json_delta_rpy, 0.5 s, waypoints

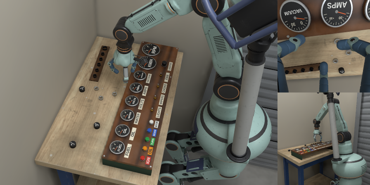R 397 -32 100, -1 -2 -100, 61 79 -2, 61, tips 0 -48 147, 30 18 137, -28 17 135. Camera 172 896 1084, 11 -65 -75, -97 -22 5

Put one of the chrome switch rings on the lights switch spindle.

{"arm": {"position": {"x": 70.9, "y": 66.3, "z": -31.3}, "rotation": {"roll": 0.7, "pitch": -0.3, "yaw": 6.1}, "grip": 0.27, "thumb": {"thumb_x": 0.0, "thumb_y": 19.9, "thumb_z": -12.5}, "index": {"index_x": -7.5, "index_y": -4.3, "index_z": -4.2}, "middle": {"middle_x": 5.2, "middle_y": -3.1, "middle_z": -3.3}}}
